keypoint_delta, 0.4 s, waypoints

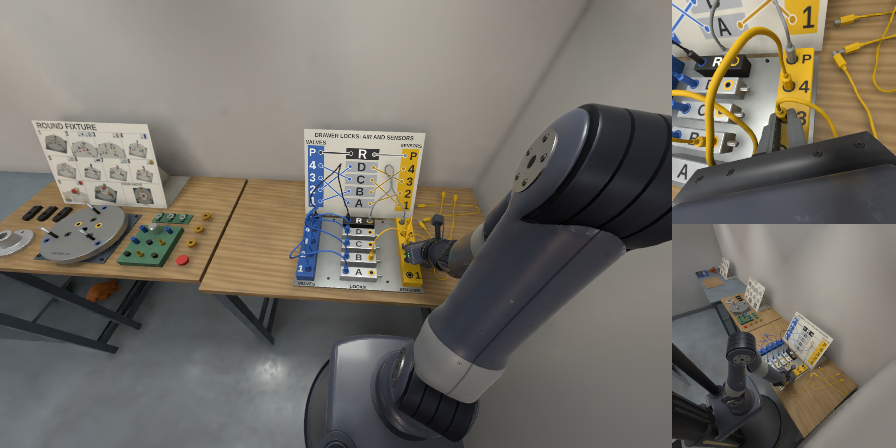R 227 603 401, -19 74 65, 96 0 28, 13. Base. Camera 662, 0 78 63, 100 0 0

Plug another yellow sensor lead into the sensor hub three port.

R500500500485501494515501503 B500500500
